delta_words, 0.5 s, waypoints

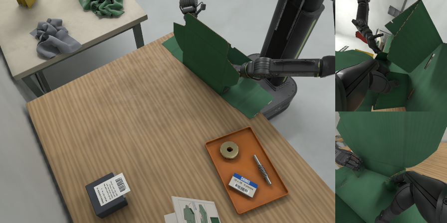R 95 1021 946, 59 73 -35, -63 14 -77, 81, tips 12 -11 103, 18 89 104, 3 90 105, -11 90 102, -24 88 86. L 198 1044 743, -44 88 -19, 56 11 -82, 0, tips 20 -35 104, 17 -43 105, 4 -39 101, -9 -36 100, -23 -49 91. Base. Camera 1872, -5 87 49, 100 6 0

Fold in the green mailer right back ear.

R right 6 down 5 near 43 tipnear 3 cw 7 tipleft 6t500500500i500503499m499500500r500500500l500500500 L left 1 down 4 tipaway 0t501467479i499523486m500510493r500501500l500500500 B500500500
